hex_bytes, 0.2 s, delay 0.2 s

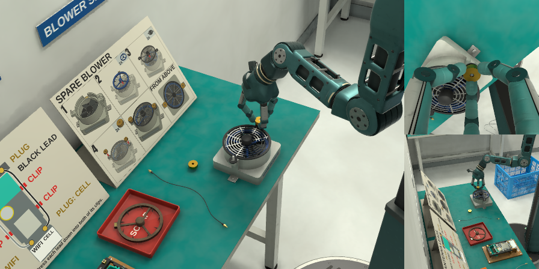R 92 986 1045, 0 100 -1, 93 0 -36, 20, tips 0 -18 152, 16 9 152, -16 9 152. Camera 1076, -5 70 71, 100 7 0

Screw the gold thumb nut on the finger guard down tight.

800800800801800899F70800800800800800800800800800
